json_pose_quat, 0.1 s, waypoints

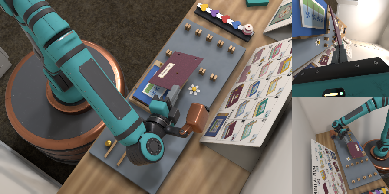R 554 -154 165, 26 93 -25, -29 32 90, 2. Base. Camera 584 -568 1140, -11 36 -93, 98 17 -5
{"arm": {"position": [0.554, -0.154, 0.165], "rotation": [0.191, -0.040, 0.789, 0.583], "gripper": 0.002}, "base": [0.000, 0.000, 0.000]}

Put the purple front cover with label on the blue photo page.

{"arm": {"position": [0.508, -0.190, 0.147], "rotation": [0.066, 0.089, 0.777, 0.619], "gripper": 0.000}}
